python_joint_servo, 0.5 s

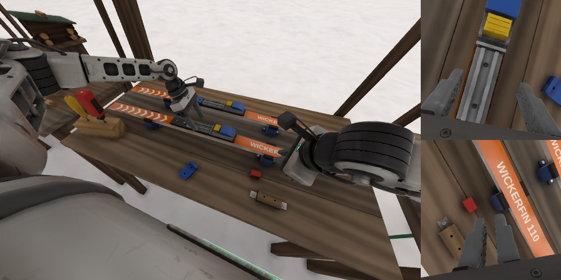R joints 65 39 -74 137 -130 91 11, 371 -69 192, 45 22 -87, 88 -25 39, 13. L joints 86 59 -102 92 -68 59 -61, 469 236 125, 4 -46 -89, -100 -10 1, 68. Torso joints 473. Base. Head 23 52. Camera 110 29 519, 57 24 -78, 39 -92 0
right.servo_j([1.139, 0.687, -1.285, 2.383, -2.275, 1.586, 0.196])
right.gripper.move(0.013)
left.servo_j([1.497, 1.029, -1.783, 1.603, -1.183, 1.033, -1.064])
left.gripper.move(0.068)
torso.move(0.473)
base.move(0.000, 0.000, 0.000)
head.move(0.400, 0.899)

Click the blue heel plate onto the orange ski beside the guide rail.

left.servo_j([1.555, 1.184, -1.906, 2.033, -1.628, 0.904, -0.180])
